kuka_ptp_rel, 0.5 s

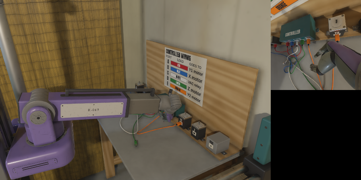R joints -1 80 136 41 -77 26, 654 185 97, -46 77 -44, 73 4 -69, 10, tips 14 27 122, 15 68 123, 6 36 86, -9 31 78, -18 32 70. Torso joints 709. Base. Camera 195 -793 716, 28 88 -39, 95 -32 -4

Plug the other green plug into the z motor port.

PTP_REL {A1 -1.93, A2 2.51, A3 -6.3, A4 -7.77, A5 -5.21, A6 -33.72}
GRIP(10.1)
